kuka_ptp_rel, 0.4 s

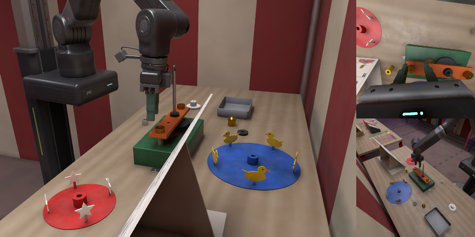R joints 21 54 70 -3 58 -38, 577 -276 144, -6 -3 -100, -33 94 0, 42. Torso joints 498. Base. Camera 959 -911 426, -40 83 -38, 90 43 -1

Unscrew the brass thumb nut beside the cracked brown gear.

PTP_REL {A1 0.62, A2 3.43, A3 -3.36, A4 2.16, A5 -2.16, A6 2.44}
